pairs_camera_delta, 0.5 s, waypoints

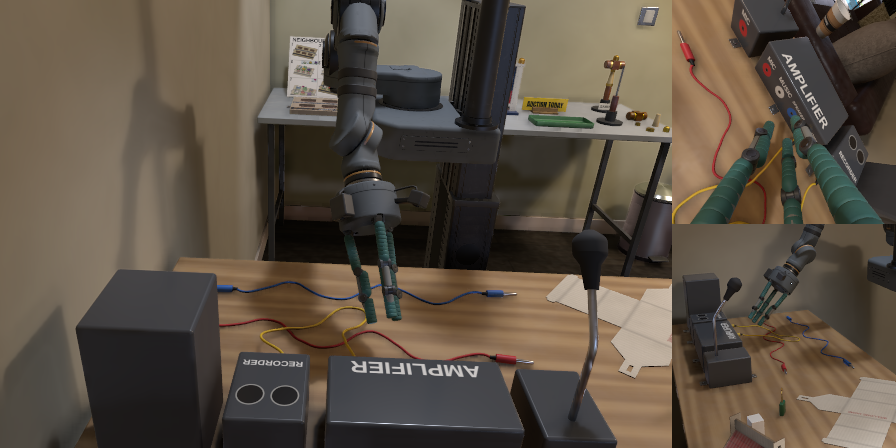R 76 134 839, 14 94 -30, 23 -33 -92, 31. Base. Camera 588, 5 -90 -43

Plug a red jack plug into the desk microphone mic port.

position x=+101 y=+2 z=+37 rotation rx=+1.9 ry=-31.7 rz=-15.2 grip=-1 | base forward=+0 left=+0 turn_left=+0.0
